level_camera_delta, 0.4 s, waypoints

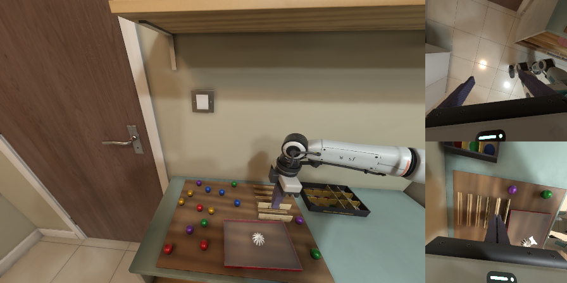R 235 473 346, 0 100 0, -8 0 -100, 1. L -445 334 -47, 0 100 0, 93 0 36, 128. Base. Head -21 30. Camera 530, 0 50 87, 100 0 0

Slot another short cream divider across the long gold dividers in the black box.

R556464514500460500501 L500500500 B500500500 E500500
